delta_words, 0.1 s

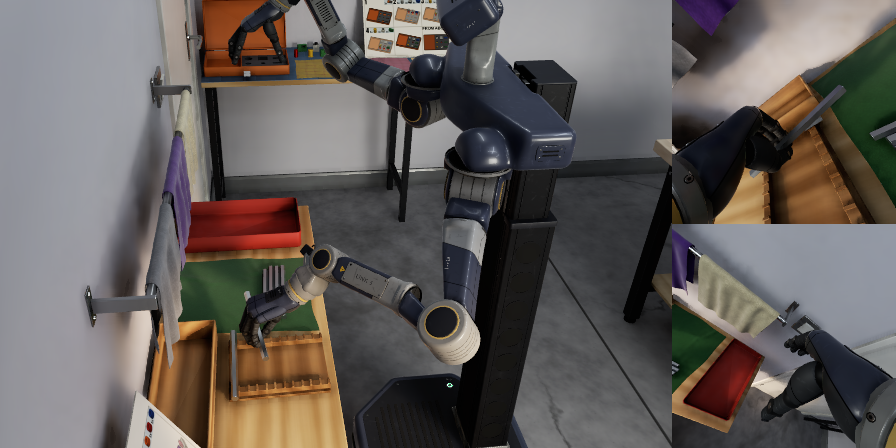R -186 565 1634, 0 100 0, -99 0 -12, 96, tips 15 -12 123, 21 106 124, 4 106 125, -13 107 122, -28 104 102. L -151 983 1085, -19 98 -5, 97 19 16, 0, tips 16 -42 123, 21 -55 124, 4 -54 123, -12 -56 120, -27 -53 109. Base. Camera 1057, 1 54 84, 100 -1 0

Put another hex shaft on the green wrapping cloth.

R right 0 L right 5 up 2 away 26 cw 2 tipright 2t498489496i500508497m500501499r500500500l502502499 B500500500
